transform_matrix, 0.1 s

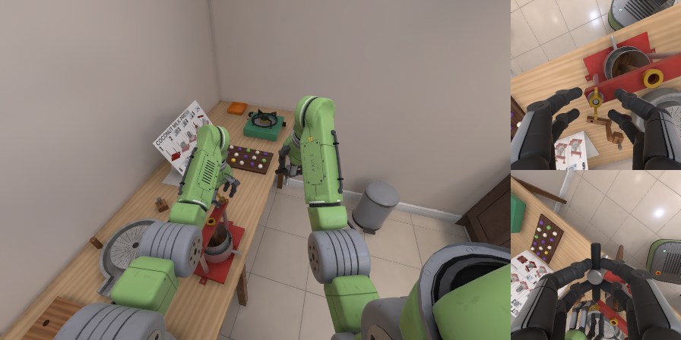R 592 -287 342, 31 1 -95, -95 -5 -31, 7, tips 18 -11 146, 18 12 146, -18 11 146, -18 -12 146. L 636 -57 224, 0 1 -100, -53 85 0, 46, tips 18 34 147, 18 -28 147, -18 -33 147, -18 27 147. Base. Camera 114 -26 845, 69 -21 -69, -29 -96 0
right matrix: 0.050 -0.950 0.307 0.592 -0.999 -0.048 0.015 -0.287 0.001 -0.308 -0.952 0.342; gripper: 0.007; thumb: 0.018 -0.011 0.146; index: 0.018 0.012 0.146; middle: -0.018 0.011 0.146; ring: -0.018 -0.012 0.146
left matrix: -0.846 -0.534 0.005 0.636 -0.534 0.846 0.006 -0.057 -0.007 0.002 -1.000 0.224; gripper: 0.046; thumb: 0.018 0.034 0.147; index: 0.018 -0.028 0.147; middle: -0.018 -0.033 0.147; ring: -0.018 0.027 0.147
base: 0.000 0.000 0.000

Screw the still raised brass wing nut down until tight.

right matrix: 0.050 -0.950 0.307 0.592 -0.999 -0.048 0.014 -0.287 0.001 -0.307 -0.952 0.343; gripper: 0.000; thumb: 0.018 0.014 0.131; index: 0.017 -0.027 0.119; middle: -0.019 -0.027 0.120; ring: -0.019 0.023 0.125
left gripper: 0.035; thumb: 0.018 0.028 0.147; index: 0.018 -0.022 0.147; middle: -0.018 -0.027 0.147; ring: -0.018 0.021 0.147
base: 0.000 0.000 0.001
